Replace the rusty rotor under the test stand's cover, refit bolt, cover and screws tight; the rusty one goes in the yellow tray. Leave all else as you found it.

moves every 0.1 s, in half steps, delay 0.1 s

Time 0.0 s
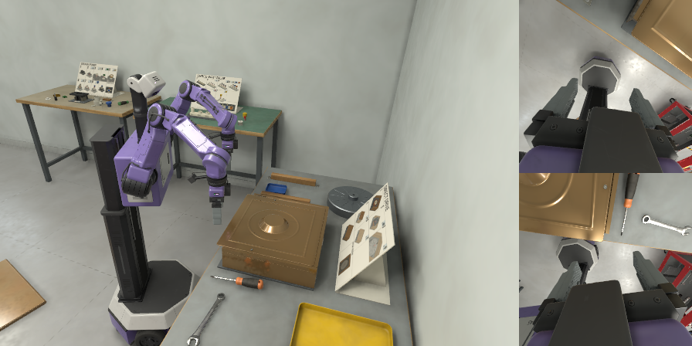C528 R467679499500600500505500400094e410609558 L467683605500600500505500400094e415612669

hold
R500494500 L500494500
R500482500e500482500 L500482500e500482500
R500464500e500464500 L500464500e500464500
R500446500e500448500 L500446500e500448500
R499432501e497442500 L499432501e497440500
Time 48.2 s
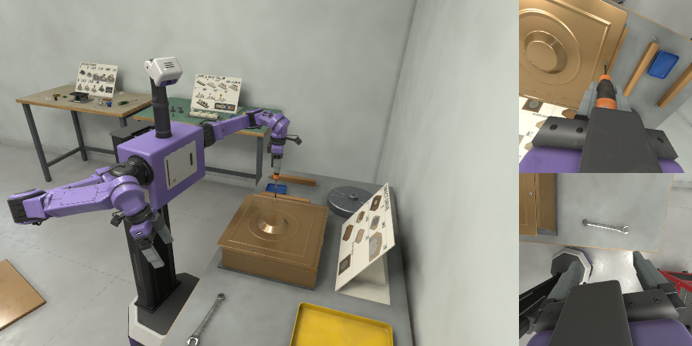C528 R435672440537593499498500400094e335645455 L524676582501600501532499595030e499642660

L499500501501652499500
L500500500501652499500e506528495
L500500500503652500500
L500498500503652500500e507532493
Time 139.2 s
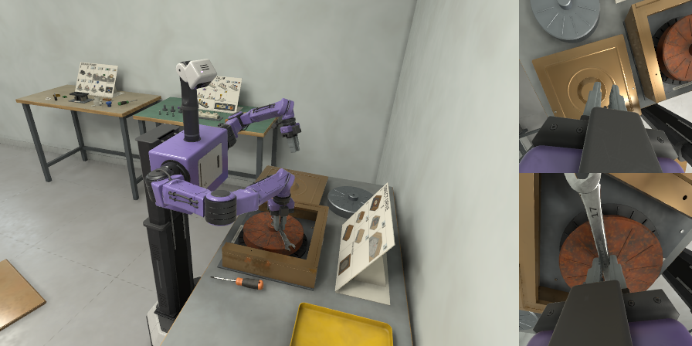C528 R525710521500600500403500475016e475642455 L549672627526593473429500430018e474657688

R496508496
R499504499500502500500
R500502500
R500504500
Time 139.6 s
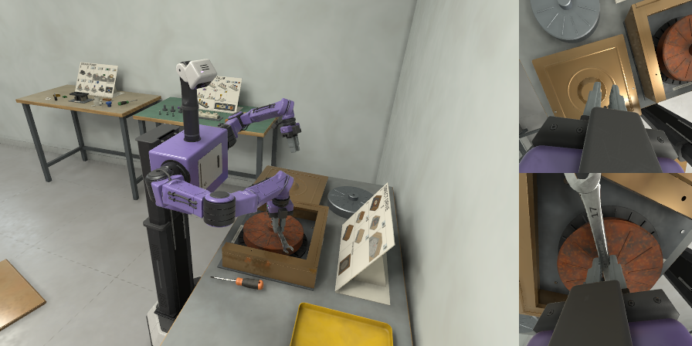C528 R525711520500600500403500476016e474642455 L549672627526593473429500430018e474657688

R500506500
R499510499
R499512499
R499512499
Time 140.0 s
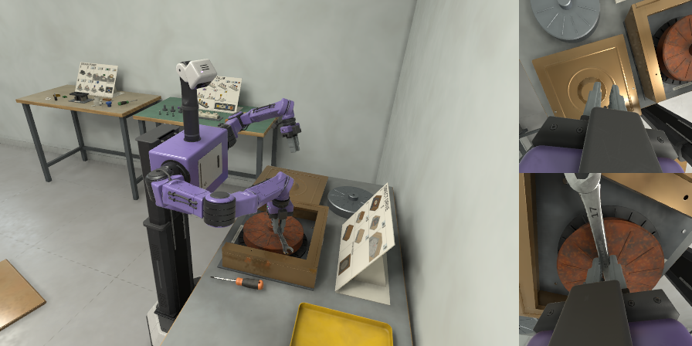C528 R525713520500600500403500476016e474642455 L549672627526593473429500430018e474657688

R500512500
hold
hold
hold
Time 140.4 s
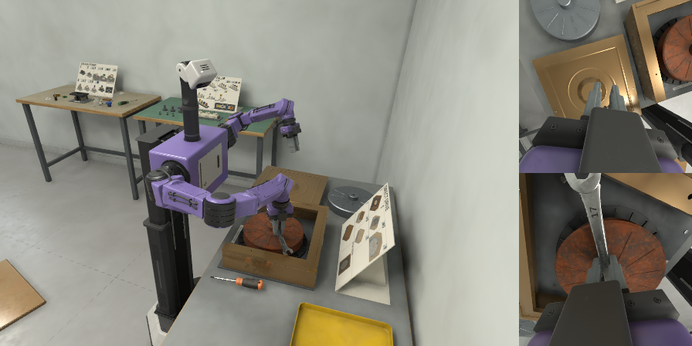C528 R525714520500600500403500476016e475643455 L549672627526593473429500430018e474657688

hold
R506500500497496500500
R510500502497492500500
R517500504499488499500e509510510
R521500505500484500500e511512512
R525500507501480499500e512514513
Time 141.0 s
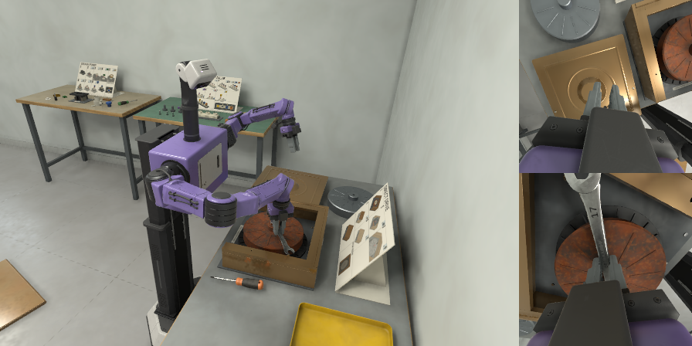C528 R525714521500600499404499472016e475644456 L549672627526593473429500430018e474657688

R529500511501470499500e514514515 L504502502
R533500513501462499500e512516513
R533500516502456496500e512518513
R532500517502452496500e512522513
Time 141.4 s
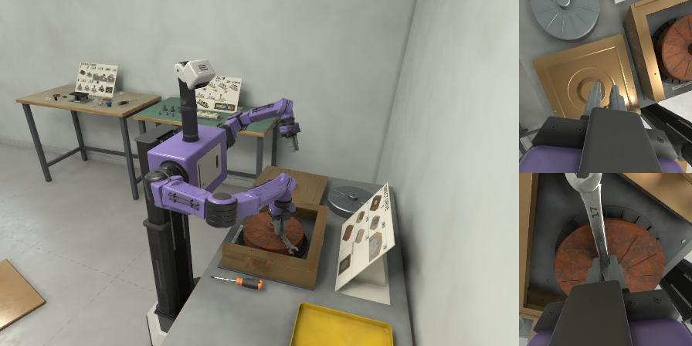C528 R527714521498600499408498462017e477645458 L548672627527593473429500430018e474657688

R530502518502448496500
R528502518502448496500
R525502521502448496500
R522502521503448497500e512524513
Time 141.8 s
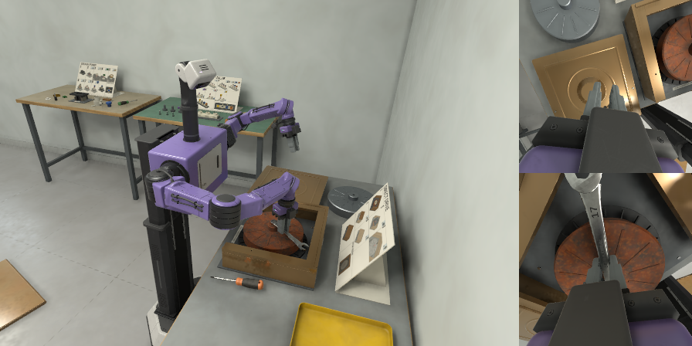C528 R530714523499600499421498439016e479648460 L549672627526593473429500430018e474657688

R519502521501448499500
R516502521501450499500 L501500499
R515500522501450499500
R513500523500450497500e512518519
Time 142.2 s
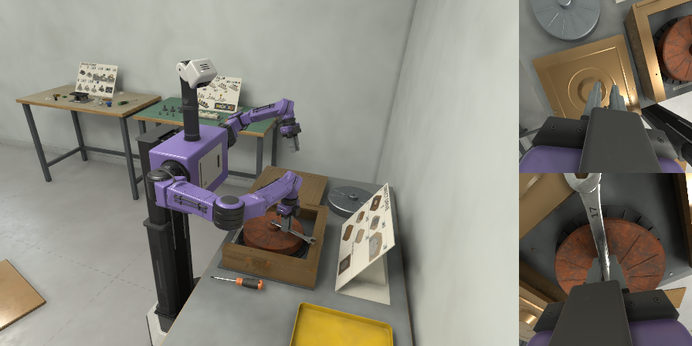C528 R534714526499600499441499419016e481651462 L549672627526593473429500430018e474657688

R512500525500450500500e511518517
R509500524500450500500e510520520 Le504506499
R509500524500448500500e510518520
R506500524500450497500e510518520
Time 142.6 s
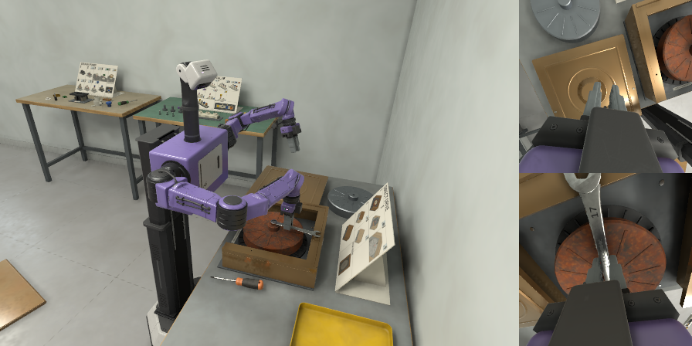C528 R536714531499600499468499405016e483654467 L549673627526593473429500430018e475657688

R505500523500454497500
R502500517501464499500
R501502513500474500500
R500502506500488500500
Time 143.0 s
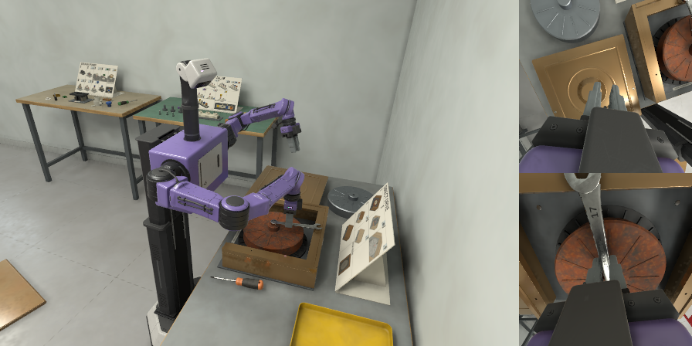C528 R537714534500600499491499400016e484656469 L549672627526593473429500430018e474657688

R499500499500500500500
hold
hold
hold
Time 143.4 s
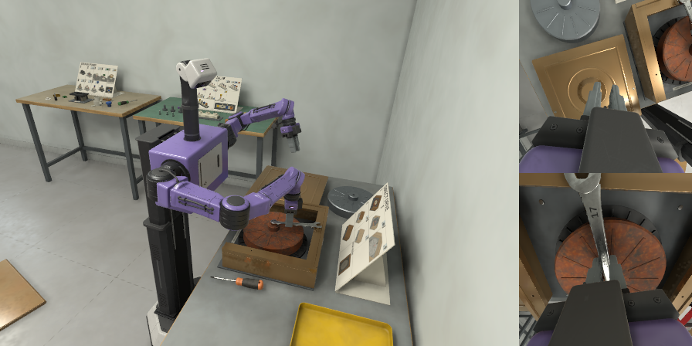C528 R537714535500600499493499400016e484655469 L549672627526593473429500430018e474657688

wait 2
R500500500
R500500500500498500500
R500498500500498503500
R499496499500500503500
R500494497500504503500 L499500501
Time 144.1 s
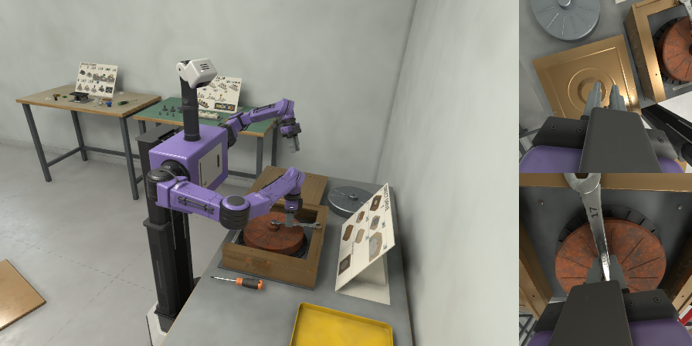C528 R537714535499600499493499400016e484655470 L549672627526593473429500430018e474657688

R499490499500502503500
R500486500500498500500
R500482500
R500478500500498497500
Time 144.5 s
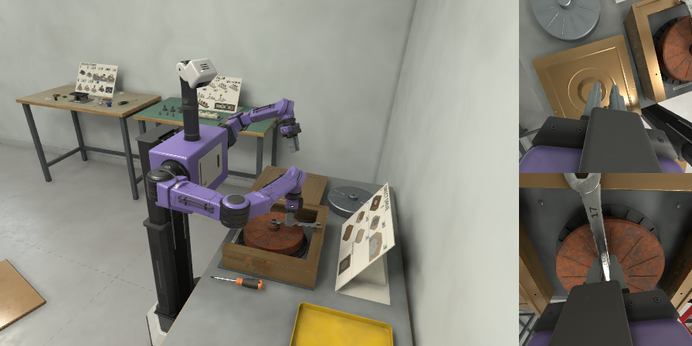C528 R537713534498600499493499400016e485654470 L549672627526593473429500430018e474657688

R499476499
R500474500e497490494 L497500497500502500514
R500468500e500488497 L495502488500512500500
R500462500500500497500e500488497 L492506477503528500500
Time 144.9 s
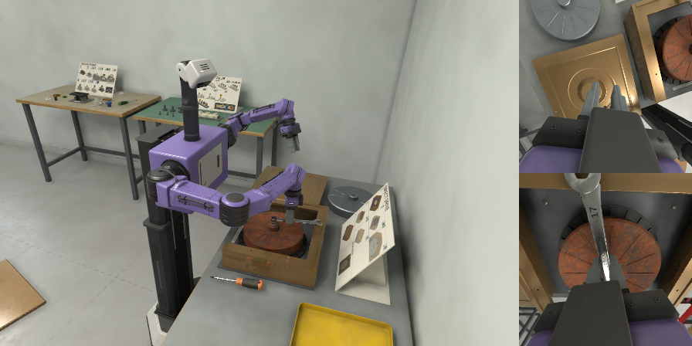C528 R536709534499600500493499400016e485652469 L549673627526593473428500431032e475658688

R500462500e500480500 L485514457504552502500
R499468499500502497500e497482497 L476522438507578502500e540484490
R495478494499510499500 L467528416508604503500
R491482487500520500500 L460532403510624502500
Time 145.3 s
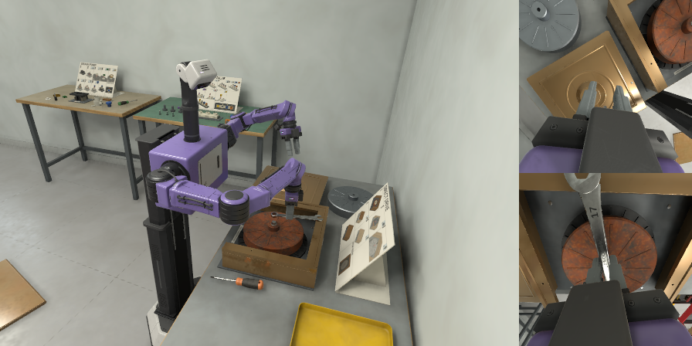C528 R536704534500600499492499400016e484649469 L546675618514594469408501461032e480656687

R479486471500536500500 L456536396511636500500
R465486456500550500500e470474452 L456536393510642499500
R446484433501564499500e451472429 L458536395511644498500
R430486415500570500500e433472412 L456536396510644496500
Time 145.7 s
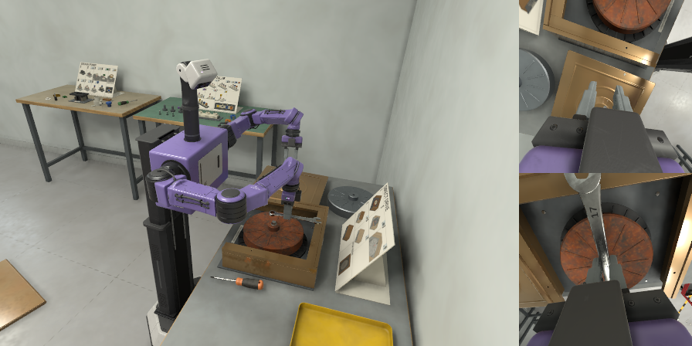C528 R533702530500600499473499404016e482646465 L540680604493596472403501525032e491651684

R415488393500570500500e414470403 L459538396509644492500
R405492381500566500500e394476396 L461538398507644490500
R397496372500562500500e374482395 L463538398505644490500
R394496369500560503500e361488402 L466536398503644489500
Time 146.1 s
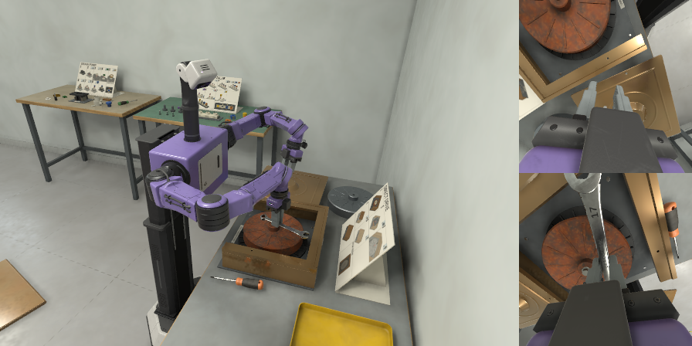C528 R521700513501600500440500420016e470642450 L534687588480597488450500586032e509643672

R391498366500560503500e349498413 L468536397500644489500
R394498367500558503500e339506425 L470534397496644487500
R397500364499558501500e330514439 L469534395495644488500
R398498363499558501500e325524457 L471532394492644488500e559532381
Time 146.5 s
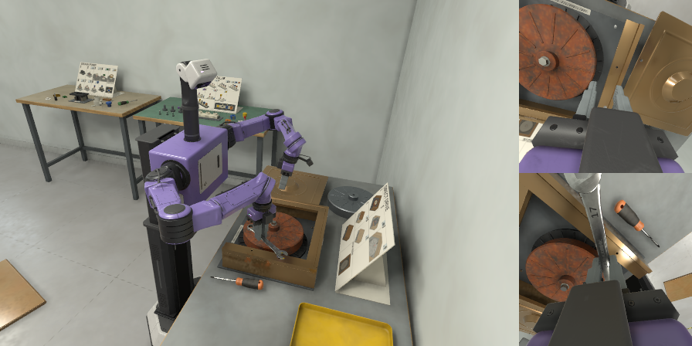C528 R503700489501600500415501447016e441642433 L529693570484599506535500594032e526641650

R401498360499558501500 L472530393491644490500e548540380
R403500359499558501500 L472532390489644491500e539556386
R404504360499558501500 L474534391488644492500e527564391
R405510364499558501500 L473536394487644495500e517574395
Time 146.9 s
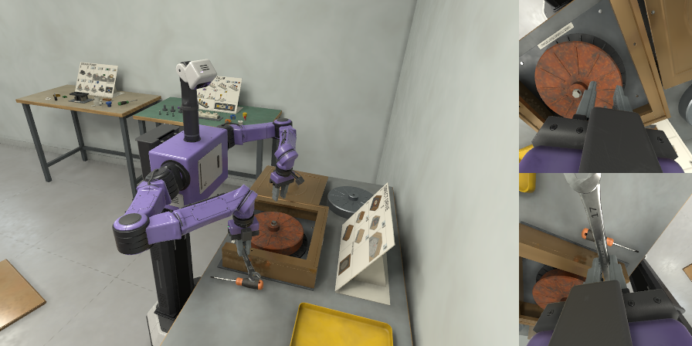C528 R488700467501600500403501476016e413647429 L525698553495599510591501541032e533648631

R408528379499562501500 L477536404486644499500e507582410
R412552396499564501500 L478530417486642499500e499586431
R421582420499566501500 L484524438486630502500e492580450
R432606443499564501500 L491516457487616501500e490570471
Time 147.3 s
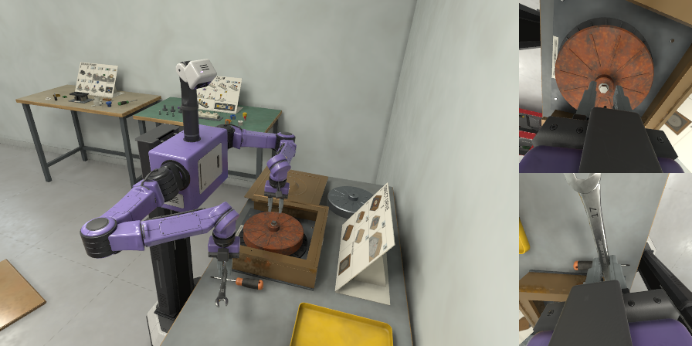C528 R475707450501600500401501510016e392654434 L521703539500600505594502465032e534661619

R445620464499554501500 L497510476491590502500e489556483
R460626477499542501500 L498506486493566501500
R474620486500528500500 L499504493496538501500
R485608492 L500502497497520500500
